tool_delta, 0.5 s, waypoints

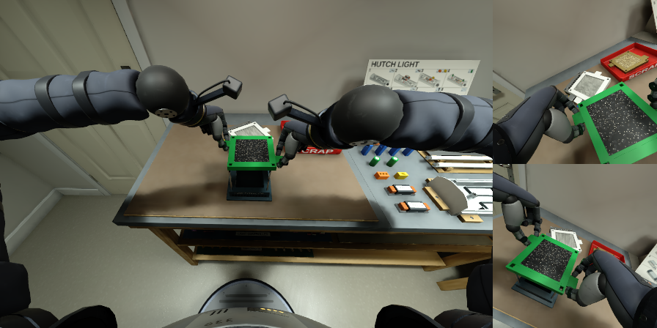R 85 297 290, -26 97 1, 2 -1 100, 11, tips 15 28 124, 15 65 125, 7 44 64, -10 42 57, -22 41 52. L -58 298 353, 26 97 -1, -2 0 -100, 12, tips 16 -27 124, 16 -63 125, 6 -44 64, -10 -43 57, -22 -41 51. Base. Head 0 48. Camera 465, 0 74 67, 100 0 0

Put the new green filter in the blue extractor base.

R501501507497500501489t500507499i501493498m500500500r500500500l500500500 L497496505502500503488t500492498i501509497m500500500r500500500l500500500 B500500500
